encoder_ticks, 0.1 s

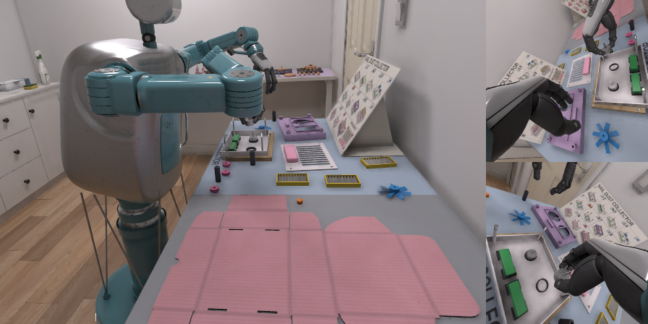R joints 101 2 -82 120 54 -96 83, 393 98 116, 0 0 -100, 87 50 0, 20, tips 16 27 124, 24 62 125, 7 62 125. L joints 85 93 -54 126 108 -65 -12, 430 331 168, 0 -1 -100, -71 71 -1, 36, tips 15 -21 124, 24 -73 125, 6 -72 125. Torso joints 168. Base. Camera 513 -970 418, -13 91 -39, 99 11 -6
3203,2071,1116,3419,2660,957,2996,20,16,27,124,24,62,125,7,62,125,3014,3111,1435,3478,3275,1304,1911,36,15,-21,124,24,-73,125,6,-72,125,168,0,0,2048

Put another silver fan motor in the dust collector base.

3158,2080,1058,3422,2594,986,3006,5,17,44,119,23,55,123,6,54,122,3014,3111,1435,3478,3275,1304,1911,36,15,-22,124,24,-73,125,6,-72,125,168,0,0,2048
